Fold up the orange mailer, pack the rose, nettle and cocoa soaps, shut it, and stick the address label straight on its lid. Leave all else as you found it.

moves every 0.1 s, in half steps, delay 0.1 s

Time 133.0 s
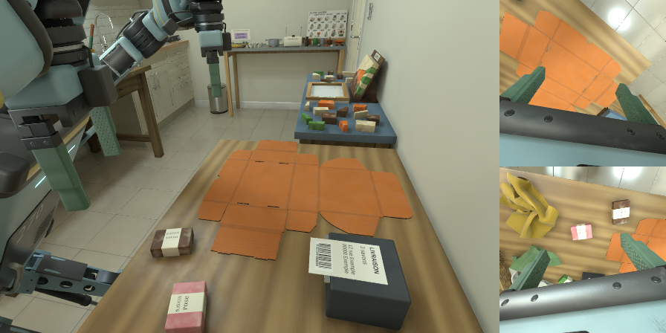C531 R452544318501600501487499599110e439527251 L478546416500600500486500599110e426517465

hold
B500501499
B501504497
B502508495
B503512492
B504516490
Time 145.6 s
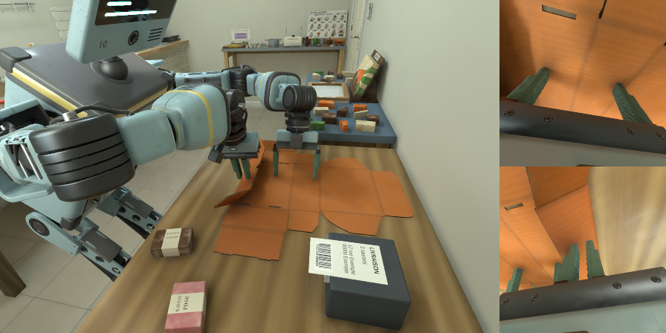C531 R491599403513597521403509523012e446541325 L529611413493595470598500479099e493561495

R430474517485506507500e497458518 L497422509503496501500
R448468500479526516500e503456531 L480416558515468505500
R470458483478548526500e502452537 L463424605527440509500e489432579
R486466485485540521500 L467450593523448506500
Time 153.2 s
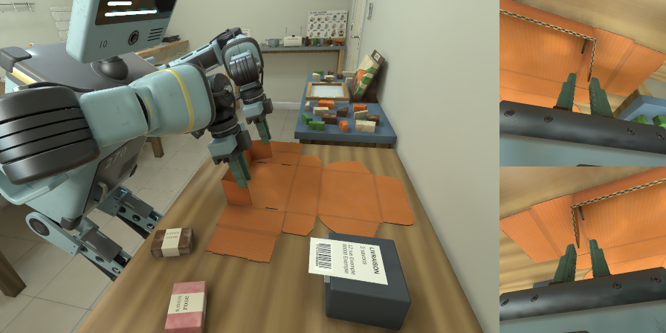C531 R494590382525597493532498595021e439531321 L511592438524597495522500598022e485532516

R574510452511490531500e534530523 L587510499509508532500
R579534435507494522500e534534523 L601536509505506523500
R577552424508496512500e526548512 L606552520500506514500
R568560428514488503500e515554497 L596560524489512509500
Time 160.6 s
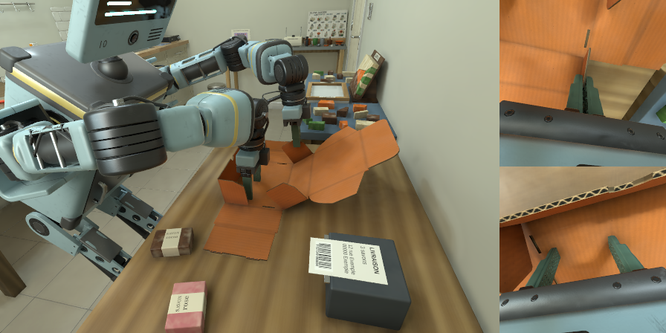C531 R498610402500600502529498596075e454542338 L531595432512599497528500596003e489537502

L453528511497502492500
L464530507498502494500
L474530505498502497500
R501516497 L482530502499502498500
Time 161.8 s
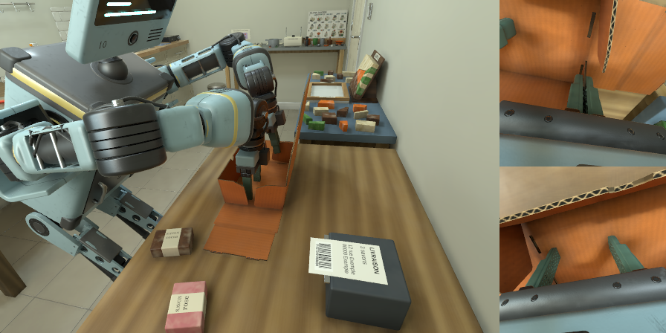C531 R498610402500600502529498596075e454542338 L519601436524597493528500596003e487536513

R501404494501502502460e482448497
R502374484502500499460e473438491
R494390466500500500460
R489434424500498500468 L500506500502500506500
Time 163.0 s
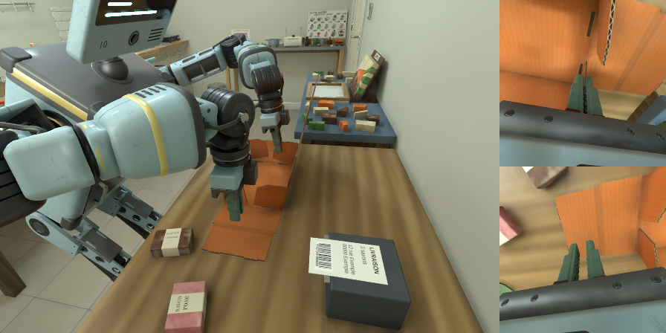C531 R489594351501600502521498598012e425540306 L520601435516599494529501596002e487537511

R486574452498496501500
R493550478498498501500
hold
hold
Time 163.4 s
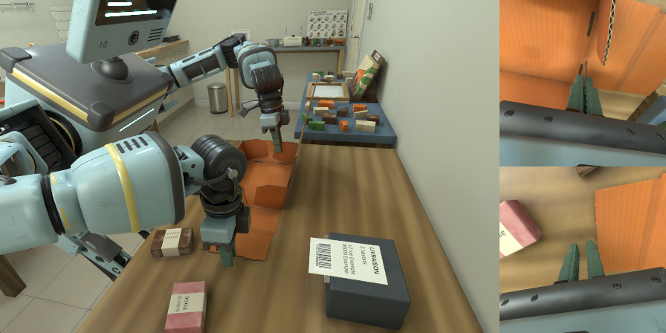C531 R486607339501600502518498598012e418547300 L520601435516599494529501596002e487537511

hold
R500512504498502501500
R498524508496504500500
R498522508
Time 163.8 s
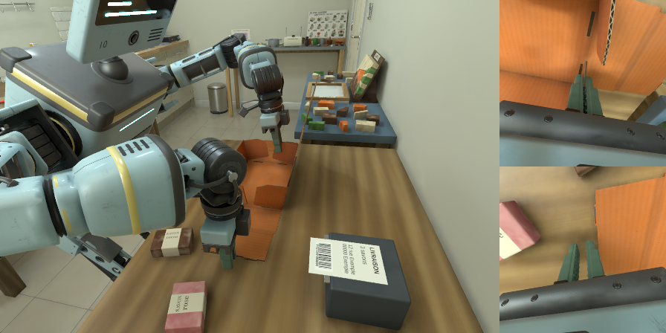C531 R486609339501600501519499598012e419547300 L520601435516599494529501596002e487537511

R501510509
R503506512
R505506516
R504504514
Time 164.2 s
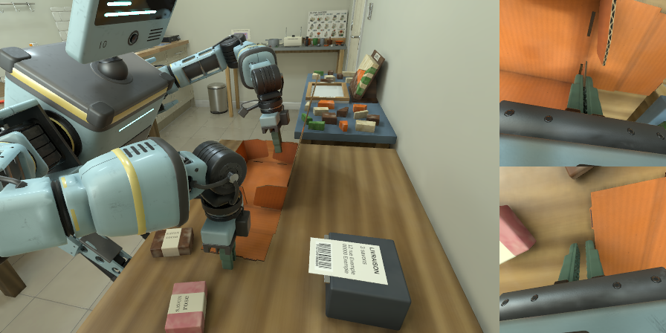C531 R486610341501600499520501598011e420548301 L519601435516599495529501596002e488537511

R504502509501500497500
R503498508500500486500
R503496508502500473500
R503492508502502466500e452504476
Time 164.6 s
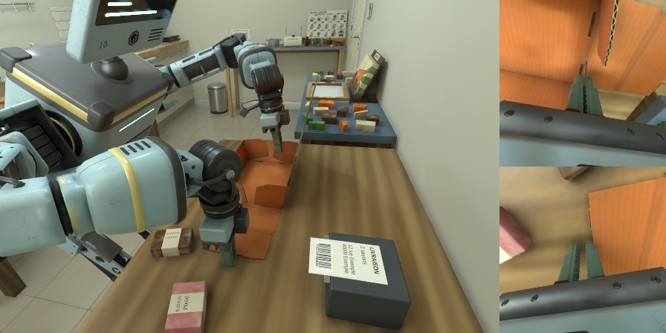C531 R486610342507600498520500598011e419548300 L520601436516599495528500596002e487537511

R503488508504504462500e448500479
R503486508506512461500e449508480
R502486511511520462500 L498502497498502501500
R499486510522520472500
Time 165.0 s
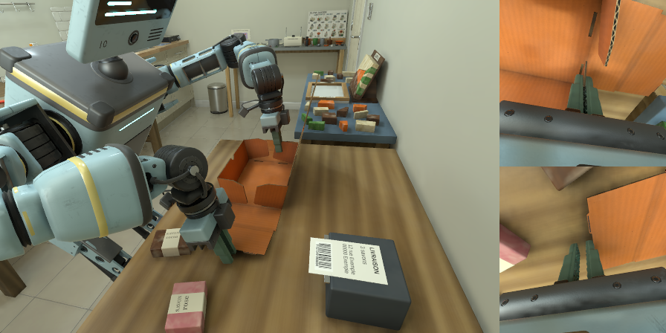C531 R486608342534594499526492596011e409549296 L520601436516599495528500596002e487537511

R499482510536514482500
R503476515549498487500
R509466521558486487500
R513452527555488486500
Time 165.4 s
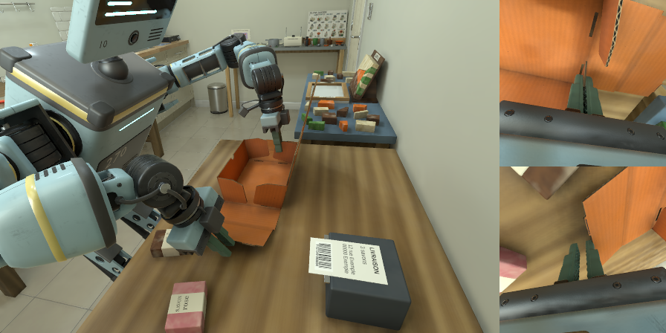C531 R486603344545586523528462588011e397554292 L520601436516599495527500596002e487537511

R516442535548496486500
R516436547539500487500
R519434555530500490500e509488503
R522436567518500495500e533474507
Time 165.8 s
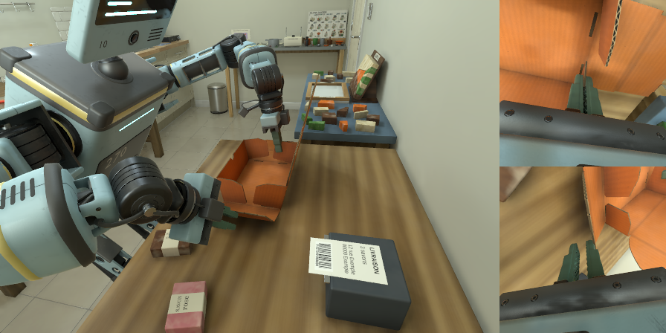C531 R488591352551569551521433571012e391557291 L520601436516599495528500596002e487537511

R524442577509500496500
R525456586
R529468589
R527486590e575470528
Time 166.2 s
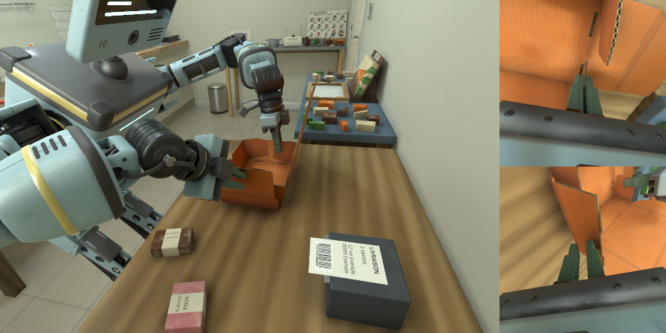C531 R493579370552565555519428567012e401551293 L520601436516599495528500596002e487537511

R524500582e566470529
R515504550
R505502516
hold
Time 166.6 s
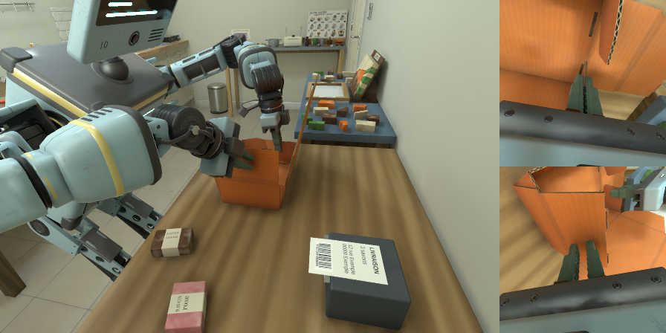C531 R497579384552565555519428567012e414545299 L520601436516599495528501596002e487537511

hold
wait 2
R502502499
R503502498
hold
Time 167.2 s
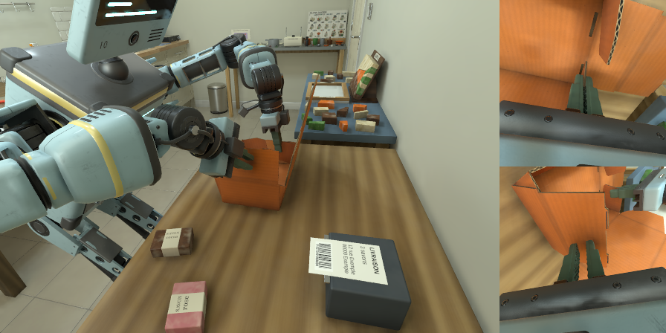C531 R497579384552565555519428567012e414545299 L520601435516599495528500596002e487537511

hold
hold
R488524493503502501533
R480546484504504500500
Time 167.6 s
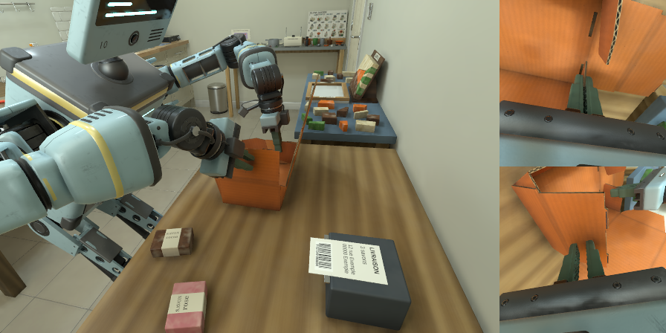C531 R497579384552565555519428567012e414545299 L520601435516599495528500596002e487537511

R482550483506504498500
R491540489506502498500
R500532504498500501500
R509524518488500503500
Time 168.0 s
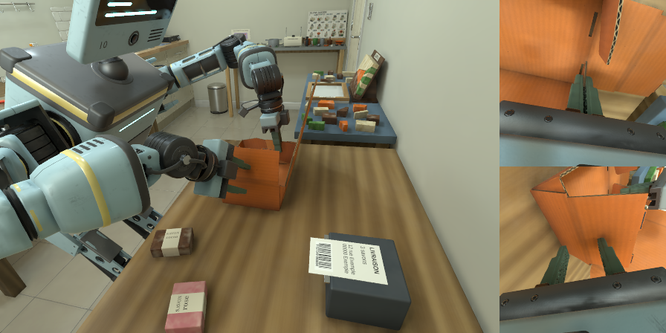C531 R494588380554562557520425563045e409551296 L520601435516599495528500596002e487537511

R518520524475502506500e558466531
R527518523462504508500
R527514516457506507500
R522514512457506507500
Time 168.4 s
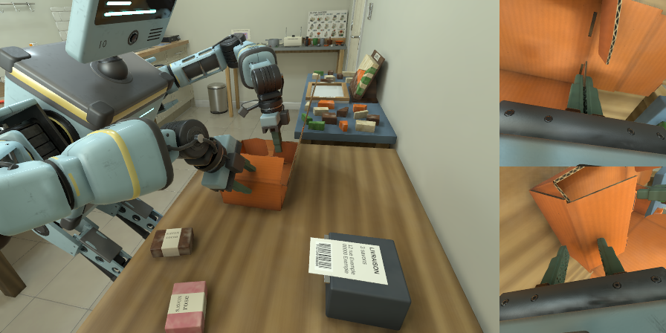C531 R498591385553574542523440576045e419546301 L520601436516599495528500596002e487537511

R518522505452506507500
R519534504446504509500e573452572
R521550503442504509500e577456583
R522568500440504510500e582470595
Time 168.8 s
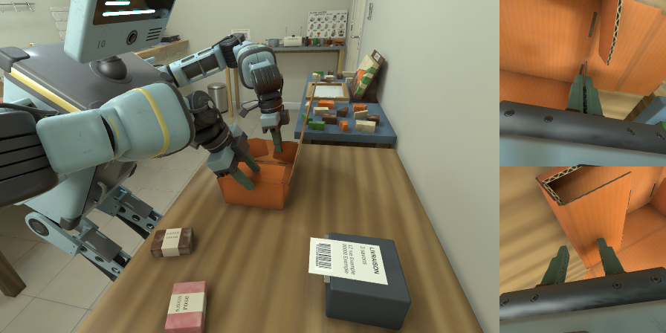C531 R499591386552584513527469591045e431535312 L520601436517598495526500596002e487537511

R518588491434504516500e586484604
R509506499507500500500e494506490 L506506498501500502500
hold
L505504497
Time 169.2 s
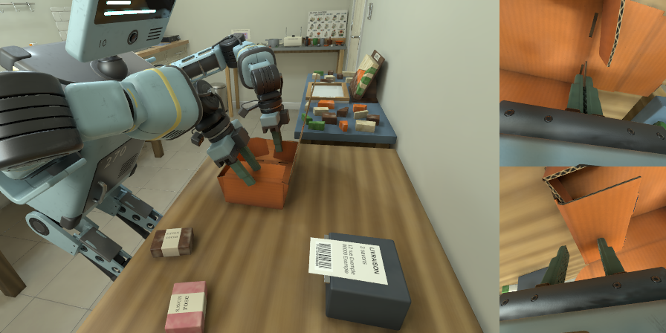C531 R500589386553584504527478594045e436528320 L521601437518598496526500597002e487537511

R502508503495500503500
hold
hold
hold
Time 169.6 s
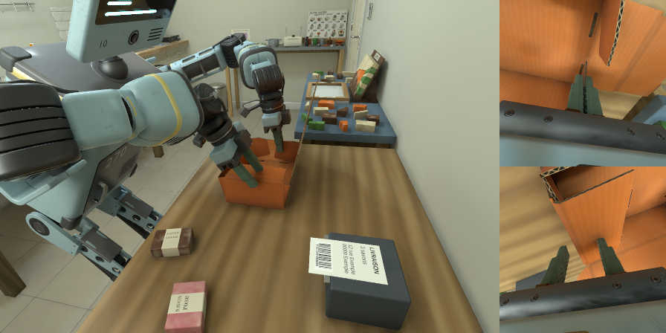C531 R501591386553585504527479594045e435530318 L521601437517598496526500597002e487537511

hold
R502504503528498499500
R503504505556496498500
R500504500566494496500
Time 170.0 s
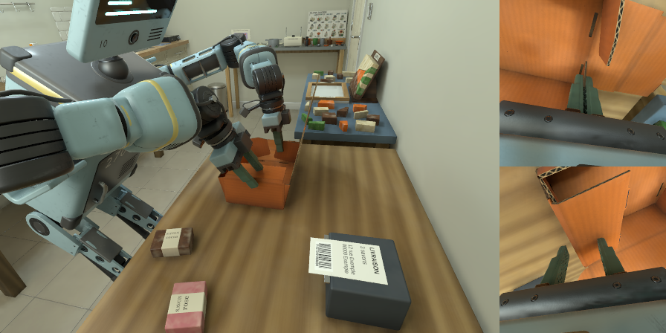C531 R501591387553583516526466590045e433532315 L521601437517598496526500597002e487537511

R497504502565492494500e433570433 L499506498500500500500
R497502499561494492500 L496508500497500492500
R497500495553496490500 L494512502496502486500
R500498496532498491500 L494512502495502484500
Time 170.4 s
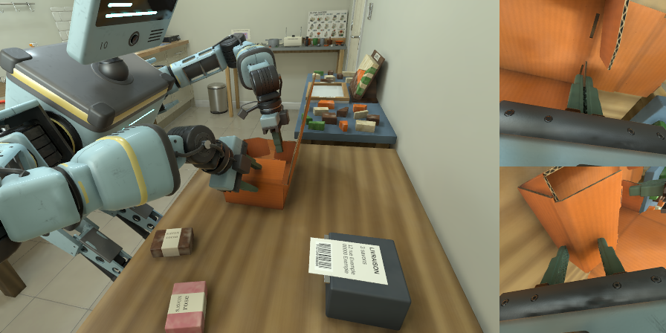C531 R501591386555564553520428567045e420548301 L520601436522597495525500597002e487537512

L494512502495500484500
R503500501 L494512502495500484500
L492512503496502486500e496494512
L494508502497502492500
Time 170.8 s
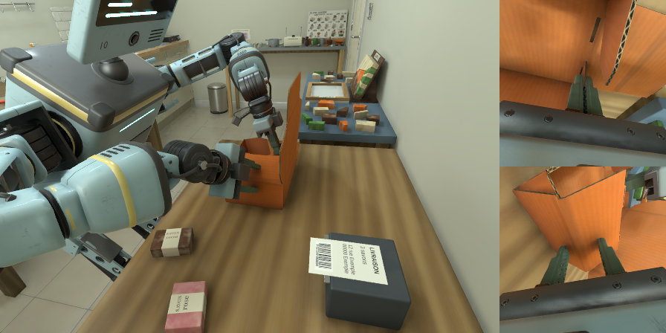C531 R500591386556557560517422560045e416553298 L519603437535593491525500597002e486536515

hold
hold
R499500503502490503500 L500508500499500498500
R496498505502478506500 L500510500498500497500
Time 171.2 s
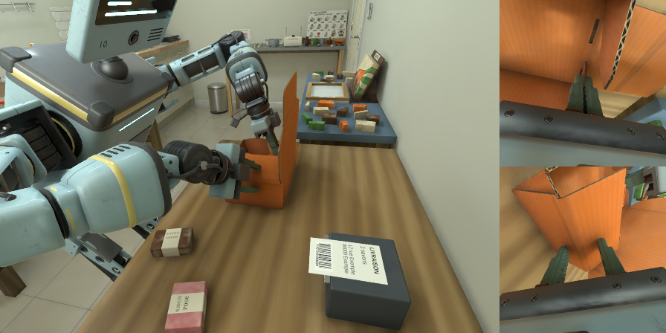C531 R501591386555558560517422560045e416553298 L519603437536593490526500597002e486536516

R486494511496468505500 L500512500
R474492515492458503500 L500514500
R462496515494450502500
R458500513493446500500
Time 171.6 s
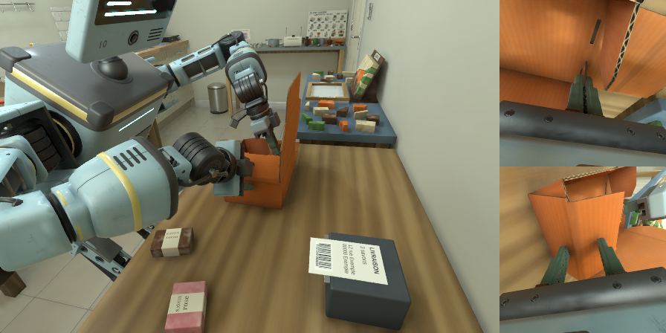C531 R496589388536561570503424565045e418555299 L519603437537592490525500597002e486536516

R454502510490444499500e521508510
R452502510487444499500e526498514
R456504509484446494500e526496514
R459506507480448491500e527490516
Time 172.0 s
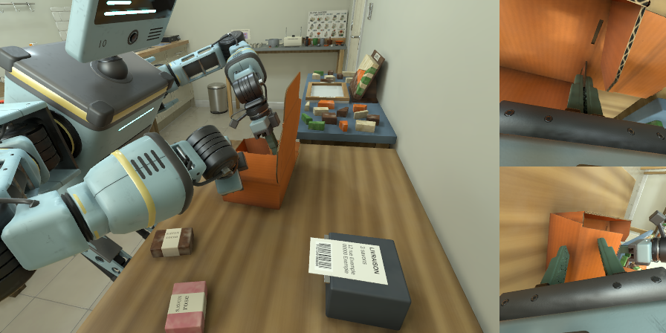C531 R486590390507567573474430567045e422557301 L519603437538592490526500597002e486536516

R466508506473454484500
R472510504466462477500
R478514502459472469500
R487516501458482468500
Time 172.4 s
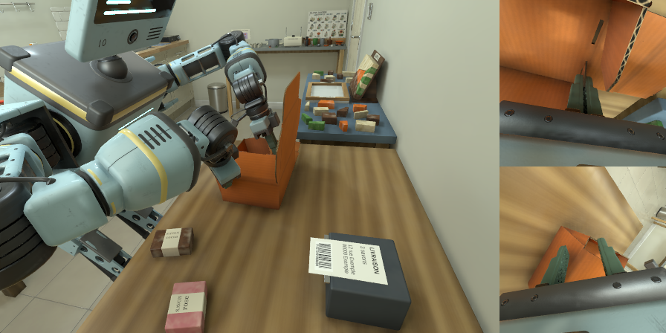C531 R478592391497582557444452567045e426554304 L519603437538592490526500597002e486535516

R496510500474490478500
hold
hold
R503500501500502500500
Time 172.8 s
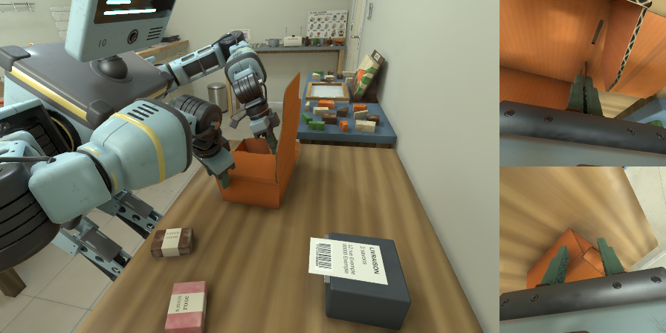C531 R477594391505590543434471569045e428549306 L519603437538592490526500597002e486535516

hold
R501502502500500500500
R500502500500498500500
R495500503500492500500
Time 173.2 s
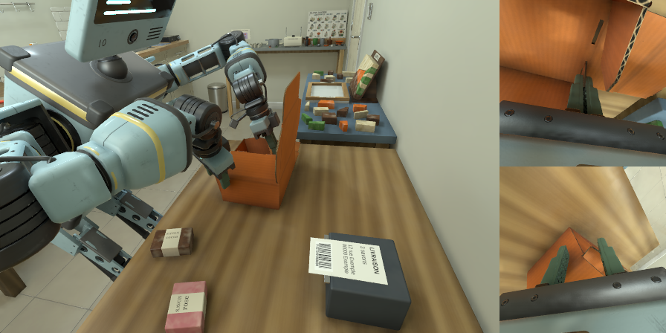C531 R477594391506590543434471570045e428549306 L519603437538592490526500597002e486535516

R490498506499488498500
R494506506483496485500
R500514504470508472500e511462517
R509512506472526475500e514454522
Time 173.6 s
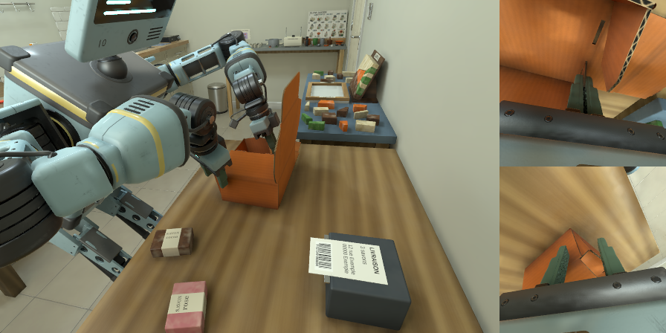C531 R475594392511593536430482569045e429548306 L518603437538592490526500597002e486535516

R516506506483542485500
R520502506494548494500
R522502505499546498500
R520502501500534500500
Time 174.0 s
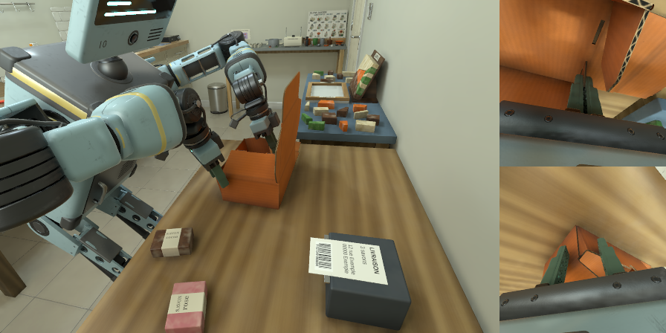C531 R478596393528594519453496588045e432540311 L519603437538592490525500597002e486536516

R516500502503520501497
R507494500523496509496
R501486497544476520500
R500482496562470529500
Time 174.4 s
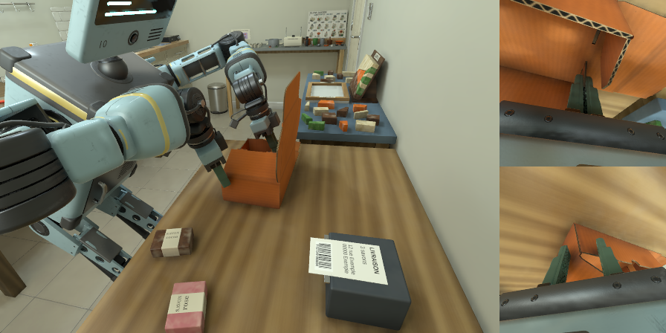C531 R479595393524594526460485590041e433541311 L519603437538592490525501597002e486536516

R500480496569476534500
R508482495564498530500e466564469
R518488495552524526500e469544477
R531496497533546514503e465518479
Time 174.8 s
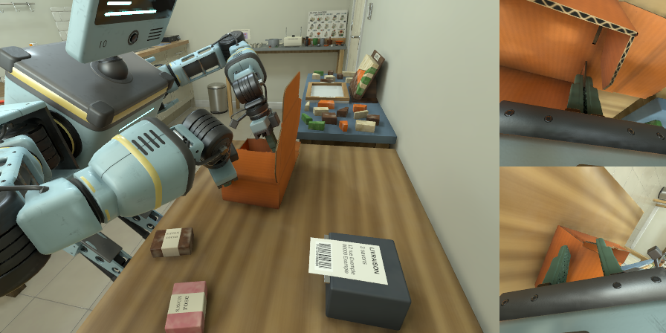C531 R480590391501574567462438568041e425556302 L519603437538592490525500597002e486536517

R544504495518562505500
R551506494508568502500
R553508490507570500500
R545506488508560497500e485468495
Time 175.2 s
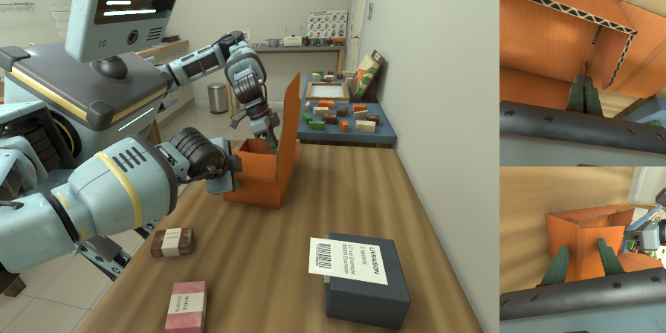C531 R489591390530565570497427569045e418557299 L519603437539592490525500597002e486536516

R532502487507550496500e486464497
R527502487504546495500e498482501
R521502491502534496500e504500502
hold
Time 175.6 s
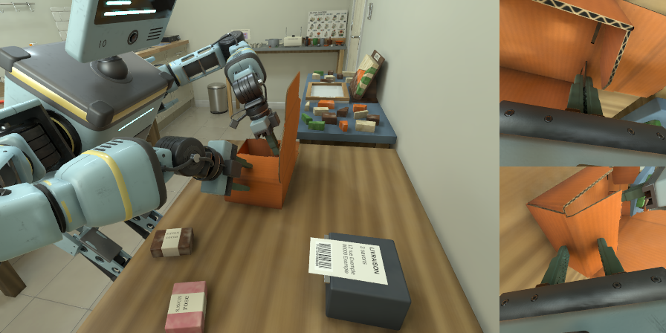C531 R496591388557560556520424561045e416552298 L519603437539592490525500597002e486535516

R504502500
hold
hold
R506504501492498503500
R509508503483496506500
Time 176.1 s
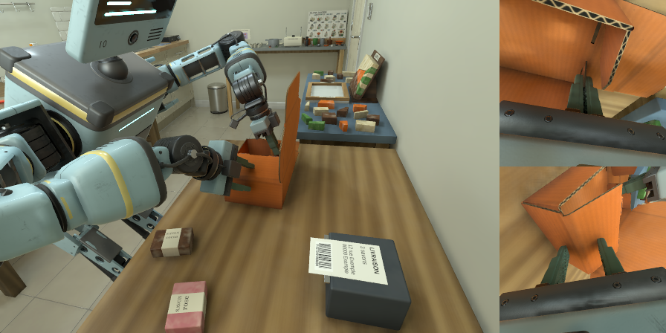C531 R496591388558560556521423561045e416552298 L519603437539592490525500597002e486536517

R513512506472496508500
R518512505463500509500
R519512504459502510500
R522514500460502509500e553456545
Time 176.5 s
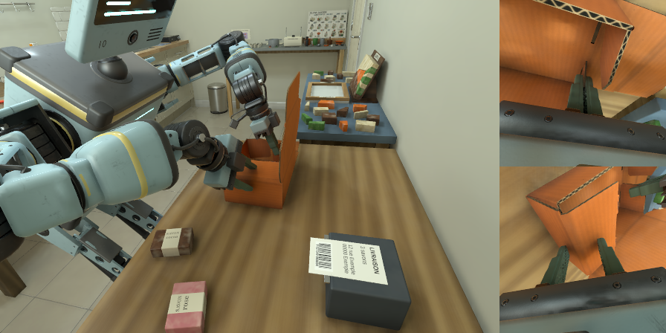C531 R498592388553572544523438575045e423546303 L519603437539592490524500597002e486536516

R521518499459502507500
R521526499453502509497
R519534500448502507500
R514542500444502505500e566466584
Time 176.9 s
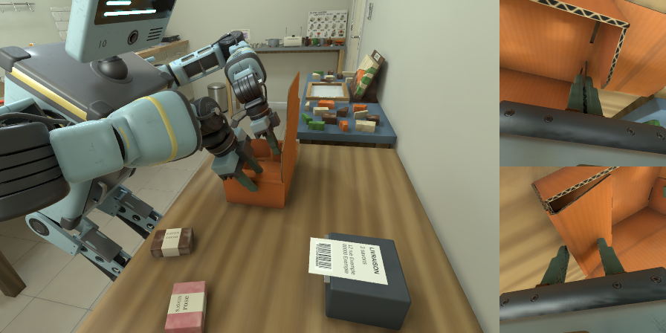C531 R501595388549585518527465590043e434537314 L519603437539592490524500597002e486536516

R512548492441502507500e564470592
R506548484439500508500e558478594
R503532482452498507500
R501514490477500505503
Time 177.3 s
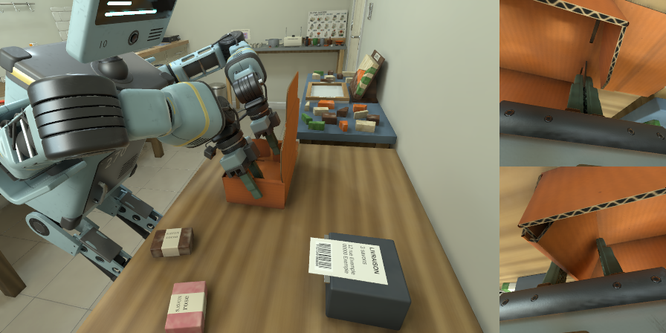C531 R503603387546587479529508595042e447531333 L519603437539592490524500597002e486536516

hold
R501504497500500500500
R500502500500500500497
hold
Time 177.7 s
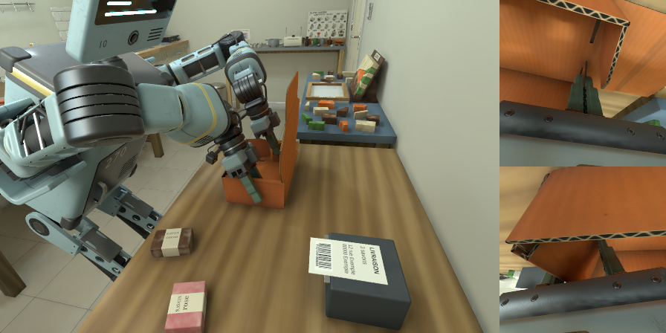C531 R503605386544585471528517594045e449530337 L519603437539592490524500597002e486536516

hold
R504502488500498500490
R504504476500496500490
R505508482500498500479
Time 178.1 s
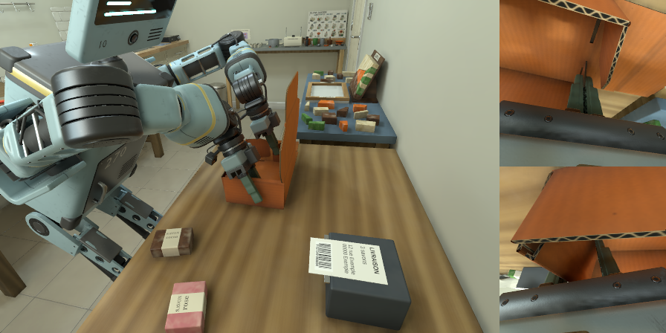C531 R503605385545585471528517594034e448530336 L519603437539592490524500597002e486536516

R503508491
R502508499
R502510499
hold
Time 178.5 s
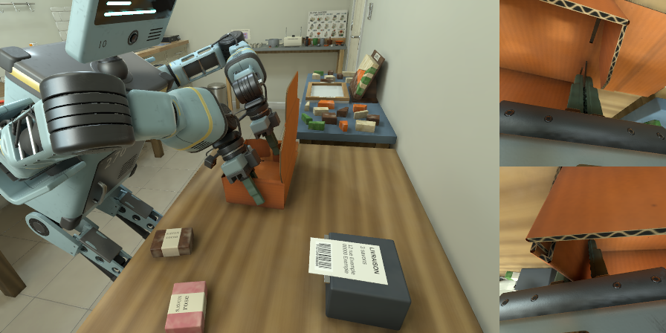C531 R504606383546585474527515595018e447531333 L519603437539592490525500597002e486536516

R503512498494500502494
hold
hold
R502516496494504502510
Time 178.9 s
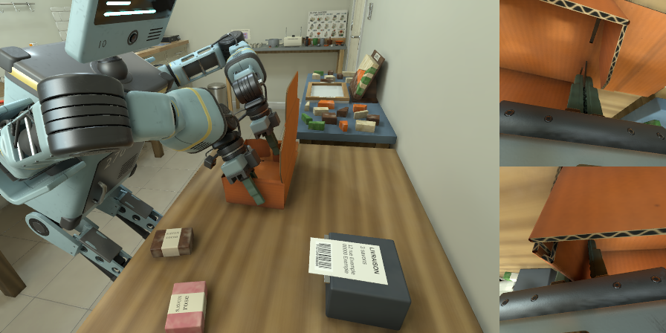C531 R504606383546585475526514596017e447531332 L519603437539592490525500597002e486536516

R502522496494504502504
R502528496494502502500
R502534499
R503536498
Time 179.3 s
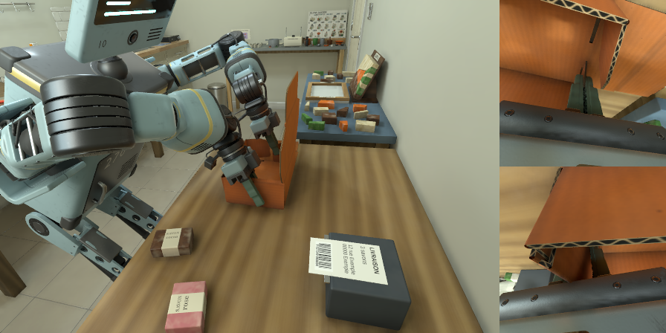C531 R503607383545585474526515595021e447532333 L519603437539592490525500597002e486536516

hold
R503518498
R505506497
R506504498
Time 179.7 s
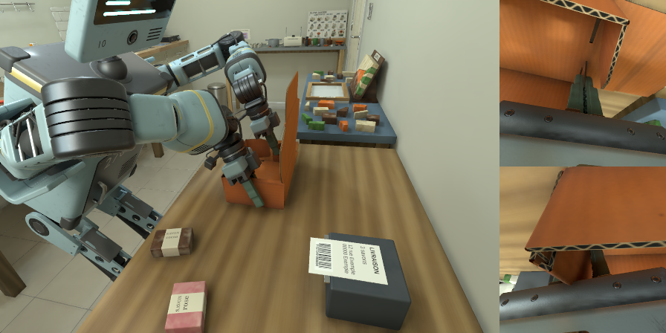C531 R503607383543586474525516595021e448532332 L519603437539592490525500597002e486536516

R506504498
hold
hold
R503500498496502498488e502490511
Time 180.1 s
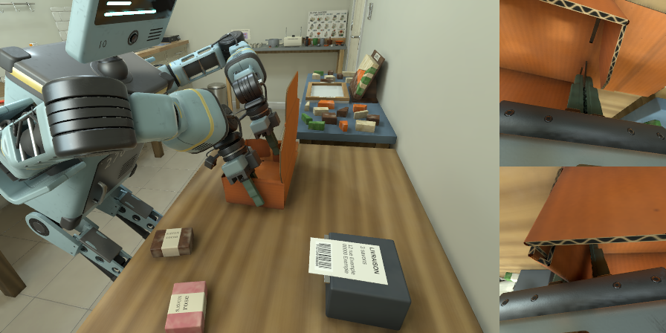C531 R503606383544586473526516595021e448532333 L519603437539592490525500597002e486536516

R503494498
R504498500
R503506498
R502510496
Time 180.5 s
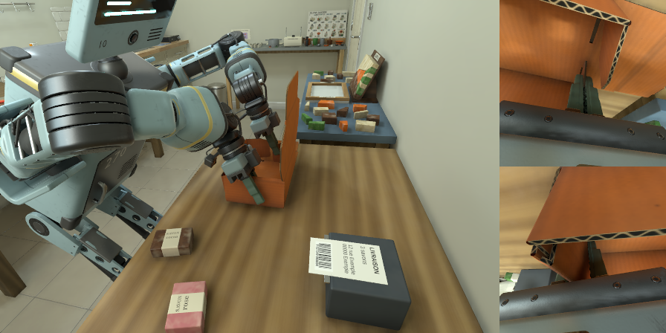C531 R503605383545586475526515595017e447531333 L519603437538592489524501597002e486536517

R502510496
hold
hold
hold
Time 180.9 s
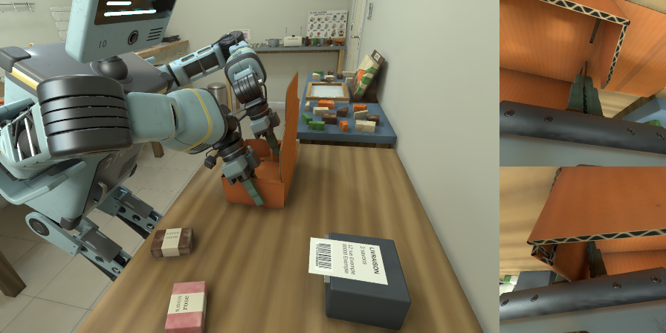C531 R503606383545586476526513596017e447532332 L519603437539592490525500597002e486536516

R503510498490502499510
R502516496490502499505
R503528498
R503538498
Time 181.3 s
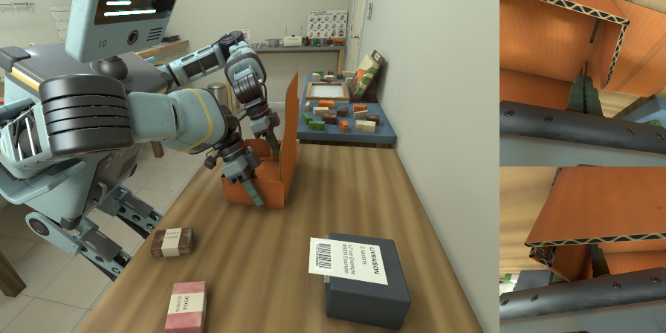C531 R504606383545586474526515595022e447532332 L519603437539592490525500597002e486536516

R503540498
hold
R503520498
R503506498
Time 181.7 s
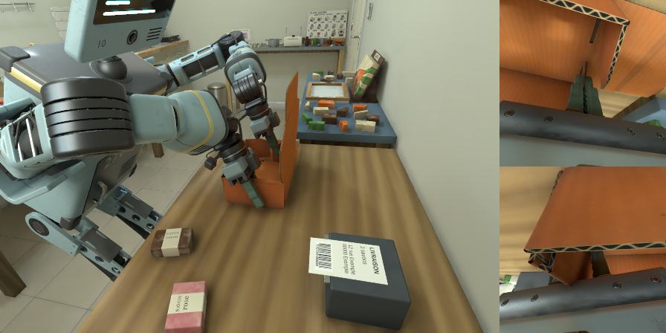C531 R503607383543587475526515595022e448532332 L519603437539592490525500597002e486536516

R506502498492502495500
hold
hold
R503508498497502495497
